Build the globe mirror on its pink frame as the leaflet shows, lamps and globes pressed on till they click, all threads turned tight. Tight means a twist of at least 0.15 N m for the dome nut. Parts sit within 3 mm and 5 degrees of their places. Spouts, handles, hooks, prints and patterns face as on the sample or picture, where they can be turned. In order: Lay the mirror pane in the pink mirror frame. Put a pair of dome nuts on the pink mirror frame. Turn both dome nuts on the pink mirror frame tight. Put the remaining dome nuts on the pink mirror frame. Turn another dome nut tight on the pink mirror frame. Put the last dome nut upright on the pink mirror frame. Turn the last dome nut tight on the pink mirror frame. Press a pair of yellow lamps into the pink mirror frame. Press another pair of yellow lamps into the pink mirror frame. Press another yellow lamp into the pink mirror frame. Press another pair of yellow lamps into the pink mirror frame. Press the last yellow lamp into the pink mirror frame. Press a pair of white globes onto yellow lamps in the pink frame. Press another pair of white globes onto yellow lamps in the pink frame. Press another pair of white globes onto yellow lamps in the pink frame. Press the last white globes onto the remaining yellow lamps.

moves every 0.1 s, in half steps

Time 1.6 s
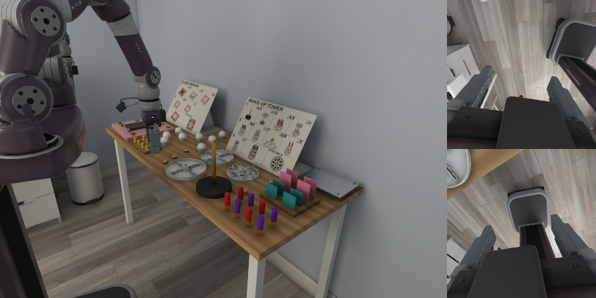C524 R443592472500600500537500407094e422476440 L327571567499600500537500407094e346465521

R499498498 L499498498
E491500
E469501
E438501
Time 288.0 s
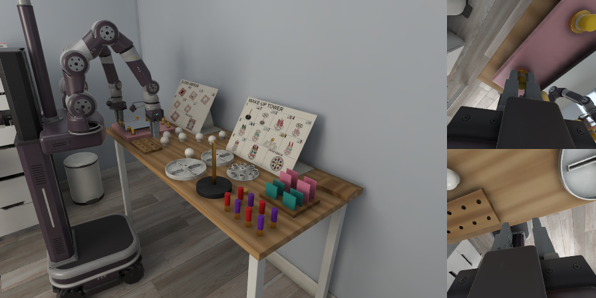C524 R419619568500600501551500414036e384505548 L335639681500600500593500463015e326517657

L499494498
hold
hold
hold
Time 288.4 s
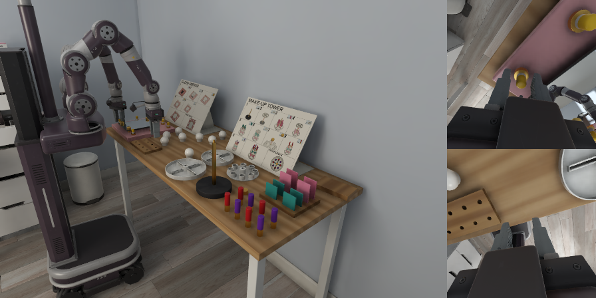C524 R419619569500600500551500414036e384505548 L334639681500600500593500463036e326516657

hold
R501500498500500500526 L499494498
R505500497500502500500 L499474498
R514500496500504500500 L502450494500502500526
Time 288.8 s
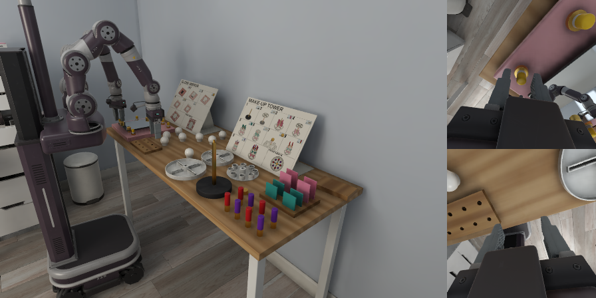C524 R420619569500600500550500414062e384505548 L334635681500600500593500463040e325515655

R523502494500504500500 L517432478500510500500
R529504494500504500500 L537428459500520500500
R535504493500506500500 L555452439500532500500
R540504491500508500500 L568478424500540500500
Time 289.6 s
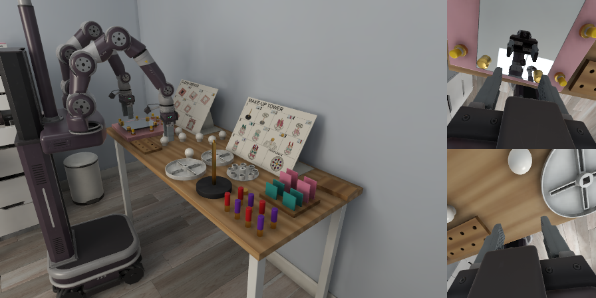C524 R437621566500600500541500409062e395510549 L360623654499600501564501423062e333505633

R548506491500510500500 L575500413497544497500
R548504491501508498500 L577500414496544499500
R546504492501508498500 L577500414498544499500
R546504492500508500500 L576498416499544498500
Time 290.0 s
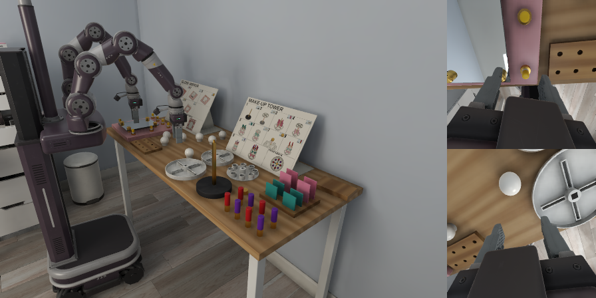C524 R447623564499600500535500406062e402514549 L376623637499600501537502407062e341506625

R541504493500508500500 L577498414497544497500
R537504494499508498500 L575500413496544499500
R530502496499506498500 L575500413496546499500
R524502496501504498500 L574500415499546498500
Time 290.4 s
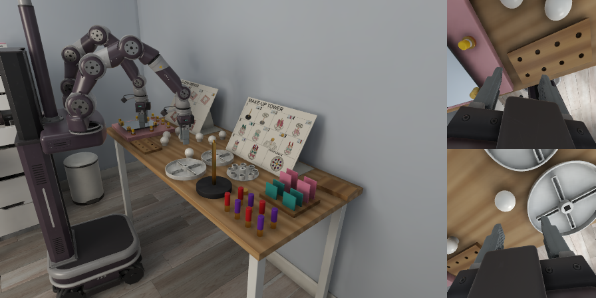C524 R455624563499600499531500405062e407517549 L392623620499600501505501400062e350509617

R518500497 L571500419499542498500
R513500498501502498500 L565498425498538499500
R504500499500502500500 L555498441496532499500
R500498500 L537500459496524499500
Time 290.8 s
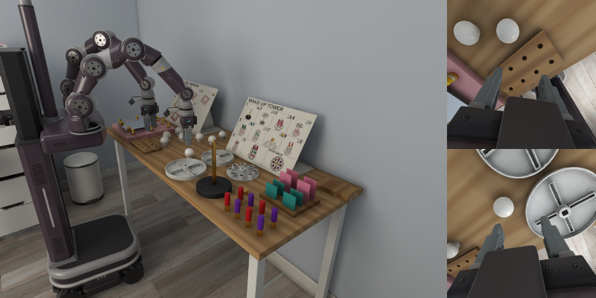C524 R458624562499600500529500404062e409519548 L405623606499600500480500402062e358514609

L519500478499512498500
hold
hold
R498498501
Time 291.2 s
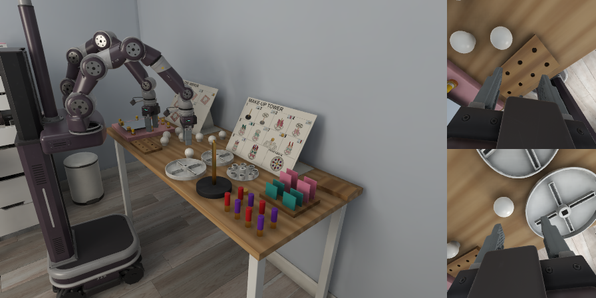C524 R458624562500600500529500404062e409519548 L407623604500600500477500403062e359515608

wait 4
L498498501
hold
hold
B500500501
B503499508
B507497522
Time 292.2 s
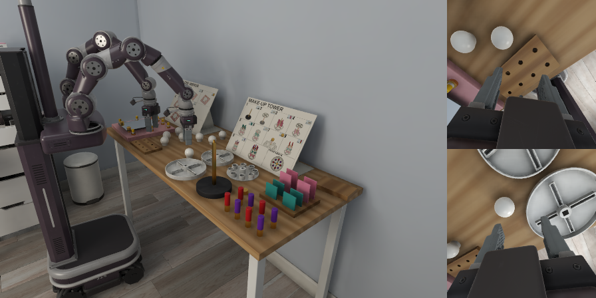C524 R458624564500600500530500405062e409519549 L407623605500600500478500403062e359515608

L499500502 B512494539
B517493553
B521492563
B523491569
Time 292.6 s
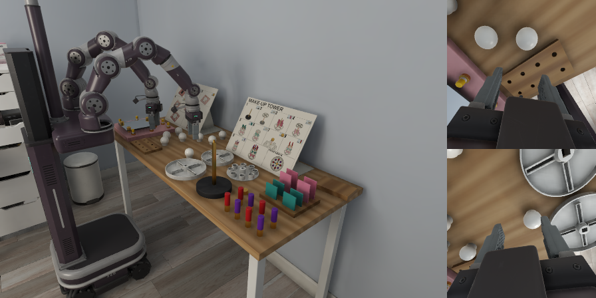C524 R463624581500600500541500409062e418519563 L407623616500600500489500401062e360515615

B523490573
B523491572
B521492567
L496498499 B518493557
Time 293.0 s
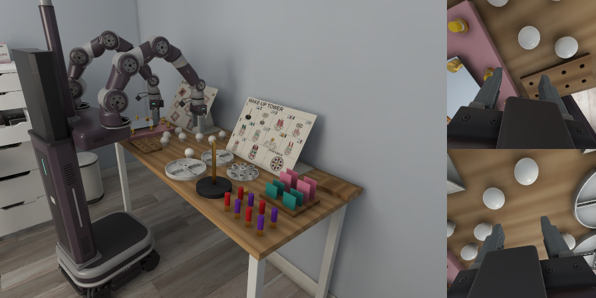C524 R467624616500600500561500421062e426519585 L405623637500600500512500401062e358515624

B514494543
B509496528
B504498512
hold
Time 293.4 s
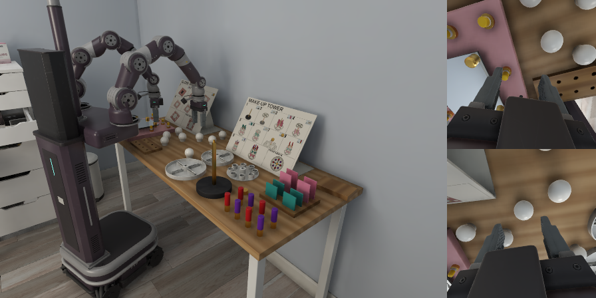C524 R466624630500600499568500427062e428519595 L402623645500600500521500402062e357515627

hold
hold
hold
R499504499 L514498491
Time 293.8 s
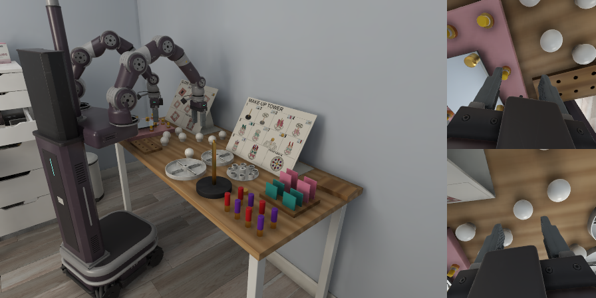C524 R466624629500600500568500426062e428519595 L402623645500600500521500402062e358515627

R497510497 L530498478
R498516496 L549498466
R500518497 L560502457
R501518496 L559514461
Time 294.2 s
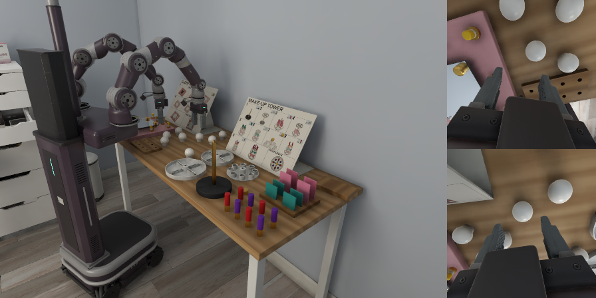C524 R466627629500600500568500426062e429521596 L412623638500600500521500402062e363518624

R498516496 L548530468
R497512497 L527534481
R497508497 L507530493
L499518499
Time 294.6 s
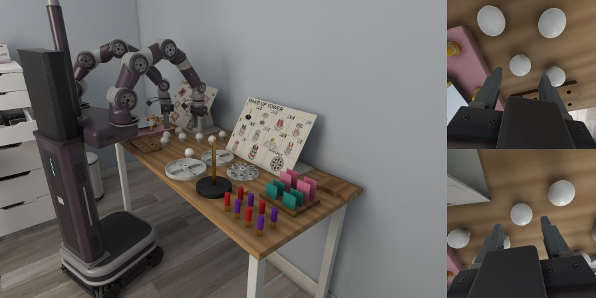C524 R466631628500600500568500426062e430522597 L419630634500600500521500402062e369524622

R497500500
hold
hold
R499514499 L496516502
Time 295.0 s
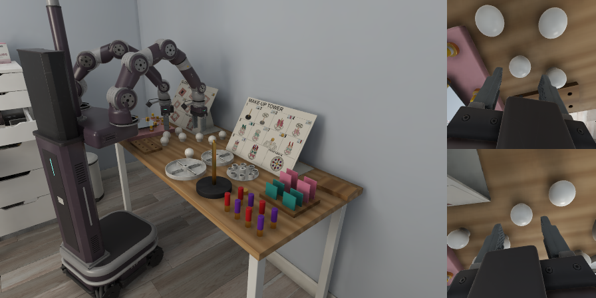C524 R466631628500600500568500426062e431523597 L419631634500600500521500402062e370525623

R500534500 L495534503
R499548501 L495546503
R499548501 L496550502
R497540500 L497542500
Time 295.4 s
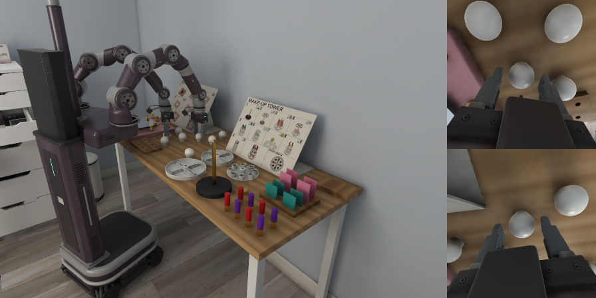C524 R467641628499600499568500426062e433528599 L418641635500600500521500402062e373530624

R497528497 L497528500
R499512499 L497512500
hold
hold
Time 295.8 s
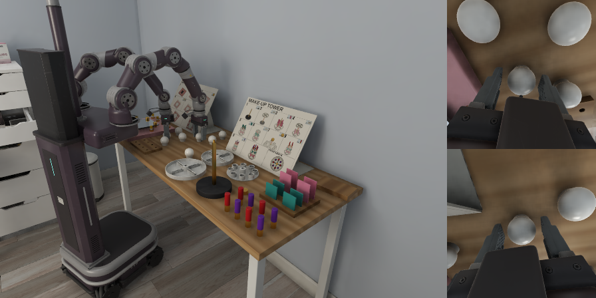C524 R467644628500600500568500426062e435531600 L418644635500600500521500402062e374533624

R497498500500500500460 L497498500500500500460
R497498500500500500460 L499498499500500500460
R497498500500500500460 L499498499500500500460
R499496499501500499490 L499498499500500500490
